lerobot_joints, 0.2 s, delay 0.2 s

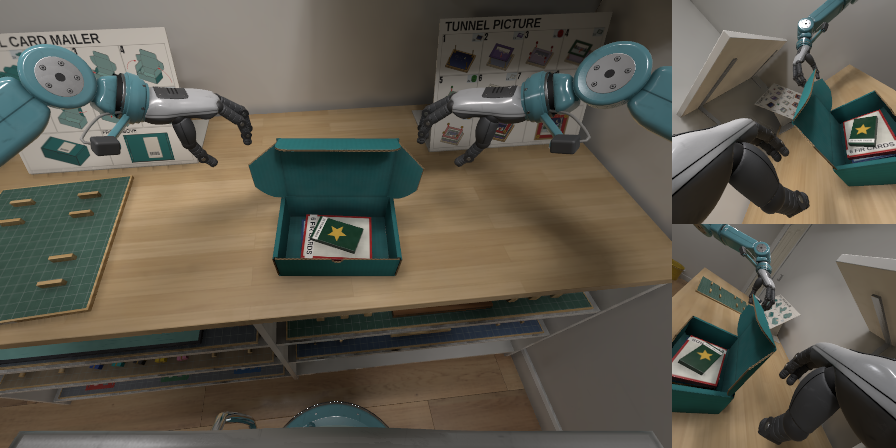R joints 82 56 -75 95 108 -44 -30, 555 -186 198, 11 26 -96, 52 81 28, 60, tips 15 9 124, 21 84 125, 4 84 126. L joints 67 53 -54 95 97 -54 -27, 555 189 198, 12 -26 -96, -52 81 -28, 56, tips 15 -11 125, 21 -80 125, 4 -83 125. Torso joints 295. Base. Head 0 54. Camera 146 0 540, 58 0 -81, 0 -100 0
{"right_j1.pos": 82.0, "right_j2.pos": 56.3, "right_j3.pos": -75.2, "right_j4.pos": 95.0, "right_j5.pos": 107.7, "right_j6.pos": -44.4, "right_j7.pos": -30.4, "right_grip.pos": 63, "right_thumb_x.pos": 14.6, "right_thumb_y.pos": 8.7, "right_thumb_z.pos": 123.9, "right_index_x.pos": 21.1, "right_index_y.pos": 84.0, "right_index_z.pos": 125.5, "right_middle_x.pos": 4.2, "right_middle_y.pos": 84.3, "right_middle_z.pos": 125.6, "left_j1.pos": 67.0, "left_j2.pos": 52.7, "left_j3.pos": -53.7, "left_j4.pos": 95.4, "left_j5.pos": 97.1, "left_j6.pos": -53.9, "left_j7.pos": -27.5, "left_grip.pos": 58, "left_thumb_x.pos": 15.0, "left_thumb_y.pos": -10.8, "left_thumb_z.pos": 124.7, "left_index_x.pos": 20.6, "left_index_y.pos": -80.5, "left_index_z.pos": 125.1, "left_middle_x.pos": 4.2, "left_middle_y.pos": -83.0, "left_middle_z.pos": 124.9, "t1.pos": 294.7, "forward.pos": 0.0, "left.pos": 0.0, "turn_left.pos": 0.0, "pan.pos": 0.0, "tilt.pos": 54.4}

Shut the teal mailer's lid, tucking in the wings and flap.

{"right_j1.pos": 82.4, "right_j2.pos": 53.9, "right_j3.pos": -76.4, "right_j4.pos": 96.1, "right_j5.pos": 104.0, "right_j6.pos": -42.7, "right_j7.pos": -25.8, "right_grip.pos": 63, "right_thumb_x.pos": 14.5, "right_thumb_y.pos": 8.7, "right_thumb_z.pos": 123.8, "right_index_x.pos": 21.0, "right_index_y.pos": 84.2, "right_index_z.pos": 125.5, "right_middle_x.pos": 4.3, "right_middle_y.pos": 84.5, "right_middle_z.pos": 125.6, "left_j1.pos": 67.5, "left_j2.pos": 50.2, "left_j3.pos": -55.1, "left_j4.pos": 96.4, "left_j5.pos": 93.6, "left_j6.pos": -52.7, "left_j7.pos": -23.6, "left_grip.pos": 62, "left_thumb_x.pos": 15.2, "left_thumb_y.pos": -9.4, "left_thumb_z.pos": 124.7, "left_index_x.pos": 20.7, "left_index_y.pos": -84.1, "left_index_z.pos": 125.9, "left_middle_x.pos": 4.2, "left_middle_y.pos": -84.5, "left_middle_z.pos": 125.7, "t1.pos": 294.6, "forward.pos": 0.0, "left.pos": 0.0, "turn_left.pos": 0.0, "pan.pos": 0.0, "tilt.pos": 54.4}
